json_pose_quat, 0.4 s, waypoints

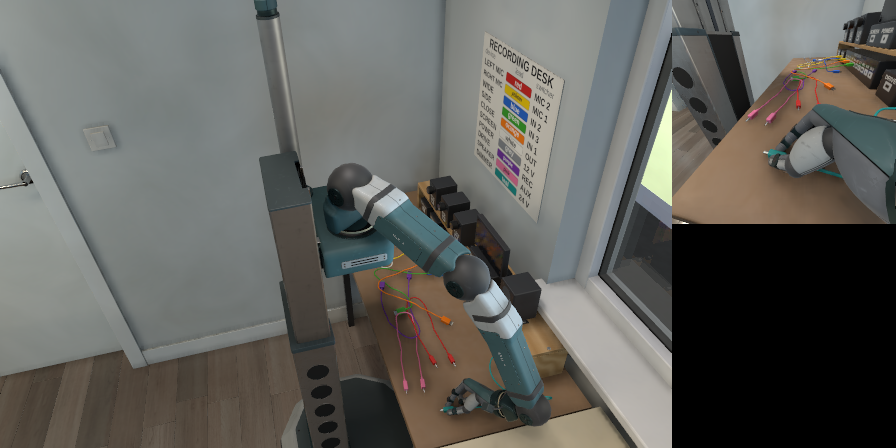R 221 -291 13, -69 9 -72, 13 99 0, 0, tips 17 35 124, 16 56 125, 6 44 68. Base. Camera -126 -996 1219, 11 79 -60, 97 -21 -9
{"arm": {"position": [0.221, -0.291, 0.013], "rotation": [0.374, -0.059, -0.925, -0.024], "gripper": 0.000, "thumb": [0.017, 0.035, 0.124], "index": [0.016, 0.056, 0.125], "middle": [0.006, 0.044, 0.068]}, "base": [0.000, 0.000, 0.000]}

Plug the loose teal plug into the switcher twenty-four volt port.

{"arm": {"position": [0.221, -0.290, 0.031], "rotation": [0.373, -0.060, -0.926, -0.022], "thumb": [0.017, 0.053, 0.118], "index": [0.019, 0.039, 0.118], "middle": [0.007, 0.044, 0.063]}}
